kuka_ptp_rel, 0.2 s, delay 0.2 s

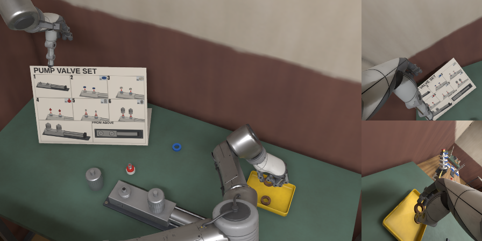R joints 52 80 -73 82 58 -80 118, 592 -708 82, 0 1 -100, -9 -100 -1, 25, tips 15 29 134, 25 69 135, 7 71 135, -12 47 60. L joints 112 33 -68 62 -102 88 -127, 695 -45 480, 0 0 -100, -100 0 0, 104, tips 9 10 133, 25 -112 135, 6 -113 135, -11 -113 131. Torso joints 729. Camera -149 -529 1227, 64 10 -76, 15 -99 -1

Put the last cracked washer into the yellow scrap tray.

R: PTP_REL {A1 -0.41, A2 -1.25, A3 0.05, A4 -2.05, A5 0.28, A6 0.29, A7 0.37}
R: GRIP(11.0)
R: SET_thumb({thumb_x -0.9, thumb_y -0.6, thumb_z 0.7})
L: PTP_REL {A1 0.02, A2 0.02, A3 0.00, A4 0.06, A5 0.00, A6 0.02, A7 0.04}
